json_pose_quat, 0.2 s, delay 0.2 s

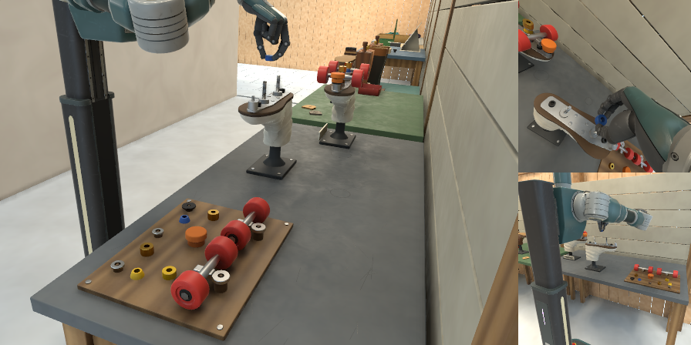R 476 38 1086, 1 0 -100, 100 8 1, 16, tips 15 31 124, 24 61 125, 6 62 125, -10 43 56, -22 42 51. Base. Camera 814 -921 1199, -32 86 -40, 93 36 5
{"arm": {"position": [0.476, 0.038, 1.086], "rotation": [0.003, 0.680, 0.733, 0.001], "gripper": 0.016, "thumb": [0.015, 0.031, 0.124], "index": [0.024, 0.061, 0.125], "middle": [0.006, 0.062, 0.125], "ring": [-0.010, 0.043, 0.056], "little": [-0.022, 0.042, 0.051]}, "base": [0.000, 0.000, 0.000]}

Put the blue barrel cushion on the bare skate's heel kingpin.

{"arm": {"position": [0.478, 0.107, 1.072], "rotation": [0.000, 0.709, 0.706, 0.005], "gripper": 0.001, "thumb": [0.015, 0.035, 0.123], "index": [0.023, 0.058, 0.125], "middle": [0.006, 0.060, 0.125], "ring": [-0.010, 0.042, 0.059], "little": [-0.021, 0.041, 0.054]}}
